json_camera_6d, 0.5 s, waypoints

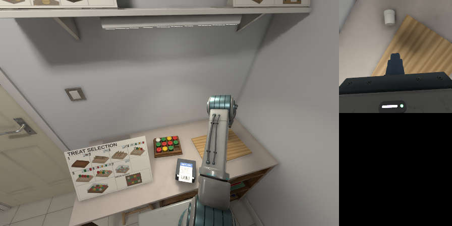R 421 110 1025, 21 54 82, 80 38 -46, 0. Base. Head -14 40. Camera 855, 0 -77 -64
{"arm": {"position": [0.421, 0.110, 1.025], "rotation": [0.560, -0.751, 0.350, 0.802, 0.384, -0.459], "gripper": 0.000}, "base": [0.000, 0.000, 0.000], "head": [-0.245, 0.698]}

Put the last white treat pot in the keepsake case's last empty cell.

{"arm": {"position": [0.430, 0.108, 1.046], "rotation": [0.541, -0.793, 0.281, 0.802, 0.385, -0.457], "gripper": 0.043}, "base": [0.000, 0.000, 0.000], "head": [-0.246, 0.698]}
